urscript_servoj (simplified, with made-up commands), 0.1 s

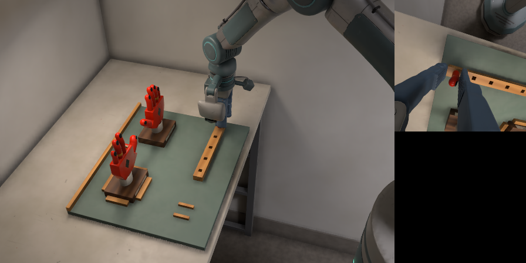R joints 27 60 80 0 40 -34, 608 -292 58, 0 0 -100, -13 99 0, 28. Torso joints 294. Camera 213 618 902, 35 -66 -66, -90 -44 -3
servoj([0.4669, 1.0472, 1.3899, 0.0000, 0.7036, -0.5946])
rq_move(174)
set_torso([0.294])

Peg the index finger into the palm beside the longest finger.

servoj([0.4657, 1.0510, 1.3939, -0.0028, 0.6922, -0.5936])
